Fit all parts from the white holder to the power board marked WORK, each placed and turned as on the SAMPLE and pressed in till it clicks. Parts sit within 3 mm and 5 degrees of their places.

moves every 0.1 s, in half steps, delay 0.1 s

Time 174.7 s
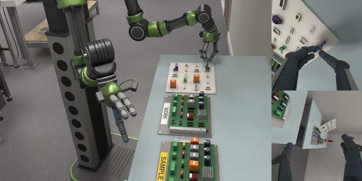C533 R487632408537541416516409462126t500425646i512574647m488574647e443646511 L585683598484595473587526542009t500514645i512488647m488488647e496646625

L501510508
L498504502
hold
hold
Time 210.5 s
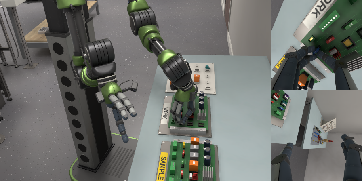C533 R487632408537541416516409462126t500425646i512574647m488574647e443646511 L535686478486598484585521549006t500511644i512486646m488491645e502612560

Lt500503501i500501500m500497501
L499496504
L497486504m500499500
L497474504
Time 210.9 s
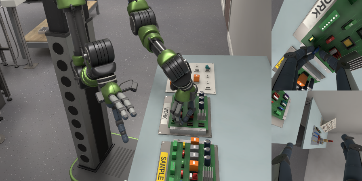C533 R487632408537541416516409462126t500425646i512574647m488574647e443646511 L535685478486598484585521549012t500515645i512486646m488487646e502613560

L495466503498502498500
L489464502497504495500
L479472502495504493500
L469482500495504493500
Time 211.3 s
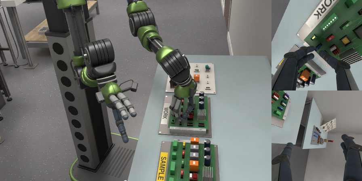C533 R487632408537541416516409462126t500425646i512574647m488574647e443646511 L534680478487598483586520547012t500515645i512486646m488487646e501615561

L473492501
L486496501496502497500
L495498503
hold
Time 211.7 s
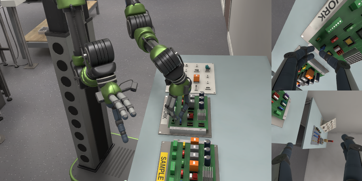C533 R486632408537541416516409462126t500425646i512574647m488574647e443646511 L530679478489598481587518546012t500515645i512486646m488487646e498618564

L500498502500500500500
hold
hold
L498502502
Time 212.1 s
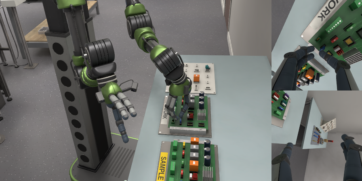C533 R487632408537541416516409462126t500425646i512574647m488574647e443646511 L531679478489598481587518546012t500515645i512486646m488487646e498618564

L498508502
L500512502
L503514505
L505512507
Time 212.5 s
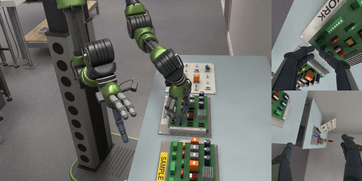C533 R487632408537541416516409462126t500425646i512574647m488574647e443646511 L530681478489598481587518546012t500515645i512486646m488487646e498618564

L506512511
L506514511
L506516509t500504502
L505518507t500506502
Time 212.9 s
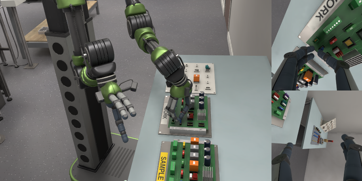C533 R486632408537541416516409462126t500425646i512574647m488574647e443646511 L532682479490598481587518546008t500511644i512486646m488487646e498618564

Lt500507503
L499516504t500508503
Lt500510504
Lt500511504
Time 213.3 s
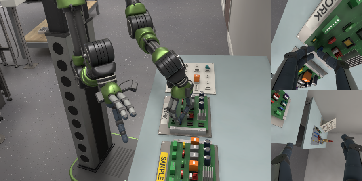C533 R487632408537541416516409462126t500425646i512574647m488574647e443646511 L532683479490598481587518546007t500510643i512486646m488487646e498618564

Lt500512505
Lt500513505
L499510506t500514505
L493502503t500515505
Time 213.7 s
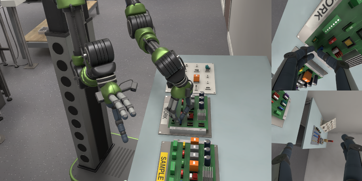C533 R486632408537541416516409462126t500425646i512574647m488574647e443646511 L532683478490598480587518546007t500510643i512486646m488487646e498618564

L490494500t500516505
L488484500t500516505
L491472502
L494444513t500505501
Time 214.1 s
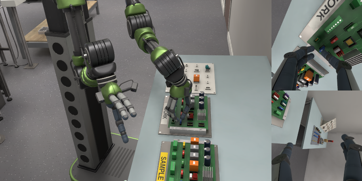C533 R487632408537541416516409462126t500425646i512574647m488574647e443646511 L531680478490598481587518546023t500526649i512486646m488487646e498618564

L499418526498502500500t500497498i500495500m500495500
L503418562498506498500t500497497i500492500m500492500
L506438599498508498500
L509470628499510496500m500495500
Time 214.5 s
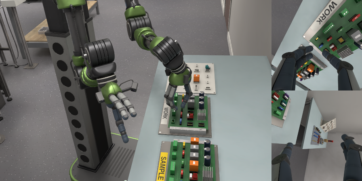C533 R487632408537541416516409462126t500425646i512574647m488574647e443646511 L531668486490598480588518543027t500523646i512480646m488480646e497625571

L511496640499512496500
L510512644499512496500
L510518644499512496500
L510518642499512496500
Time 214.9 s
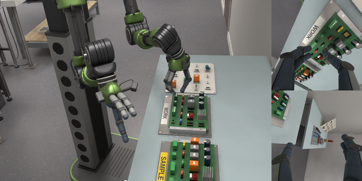C533 R487632408537541416516409462126t500425646i512574647m488574647e443646511 L534668510491597479592516537029t500523646i512478647m488478646e493639592

L510518642499512496500
L510516642499514496500
L510518644499512496500
L510518642499512496500
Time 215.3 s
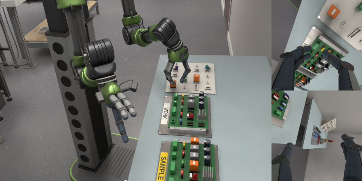C533 R487632408537541416516409462126t500425646i512574647m488574647e443646511 L536671531492597478594515530029t500523646i512478647m488478646e489645608

L510518642499512496500
L510516642499512496500
L510516642499512496500
L510516642499512496500
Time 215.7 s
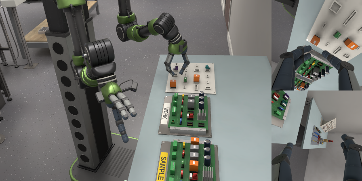C533 R487632408537541416516409462126t500425646i512574647m488574647e443646511 L538674556492597478596513523029t500523646i512478647m488478646e480648628

L510518642499512496500
L511520640499512496500
L509524636499512494500
L507532615499510496500
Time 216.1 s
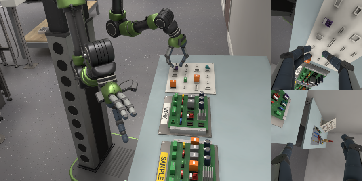C533 R487632408537541416516409462126t500425646i512574647m488574647e443646511 L540677580493597477598511516029t500524646i512478647m488478646e466646642

L504540586499506496500
L503536551
L502526523
hold
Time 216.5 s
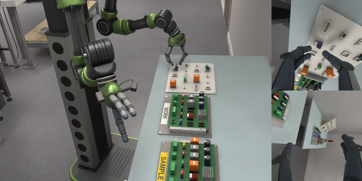C533 R487632408537541416516409462126t500425646i512574647m488574647e443646511 L542683594493597476599510512029t500524646i512478647m488478646e453643644

L500506502
hold
hold
hold
hold
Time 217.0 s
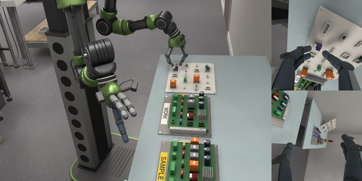C533 R487632408537541416516409462126t500425646i512574647m488574647e443646511 L542684594494597477599509512029t500524646i512478647m488478646e452643644

hold
hold
L498500500
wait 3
L500510500500502500500
L498520500
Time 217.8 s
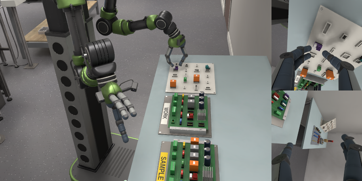C533 R487632408537541416516409462126t500425646i512574647m488574647e443646511 L542684594494597477599509512029t500524646i512478647m488478646e452643644

L498524500
L498522500
L498516502
L500510502
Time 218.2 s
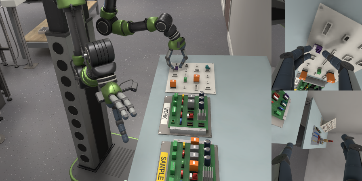C533 R487632408537541416516409462126t500425646i512574647m488574647e443646511 L542688593493597477599509511029t500524646i512478647m488478646e452643644

hold
hold
hold
Lt500494500i500505500m500504500
hold
